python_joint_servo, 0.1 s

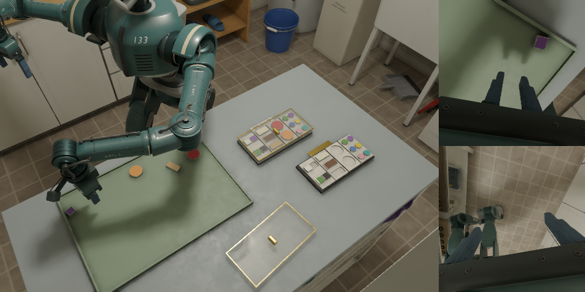R joints 51 83 -24 125 -77 115 -137, 311 -367 170, 0 0 -100, 0 -100 0, 110. L joints 88 26 -85 75 88 -95 35, 549 140 69, -1 0 -100, -23 -97 0, 28. Torso joints 338. Base. Camera 812 702 958, -54 -28 -79, -47 88 0
right.servo_j([0.889, 1.440, -0.411, 2.186, -1.350, 2.010, -2.396])
right.gripper.move(0.110)
left.servo_j([1.542, 0.462, -1.476, 1.308, 1.528, -1.653, 0.607])
left.gripper.move(0.028)
torso.move(0.338)
base.move(0.000, 0.000, 0.000)

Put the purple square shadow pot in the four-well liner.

right.servo_j([0.888, 1.441, -0.411, 2.186, -1.349, 2.008, -2.396])
left.servo_j([1.538, 0.284, -1.478, 1.054, 1.500, -1.628, 0.543])
